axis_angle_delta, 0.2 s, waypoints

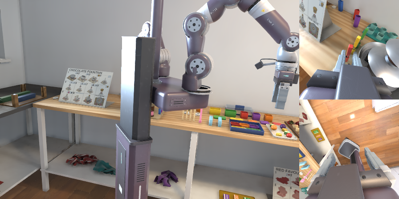R 276 -407 1137, 0 0 -100, -71 -70 0, 94. L 26 589 913, 14 85 -50, 99 -16 0, 24. Base. Camera -518 -961 1337, 41 88 -25, 91 -41 6

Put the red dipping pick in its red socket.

right position: 0.0 -0.1 0.0; rotation: 0.90 0.43 0.03 0.1
left position: -0.6 -1.8 1.9; rotation: 1.00 -0.08 -0.04 0.1
base: 0.0 0.0 0.0
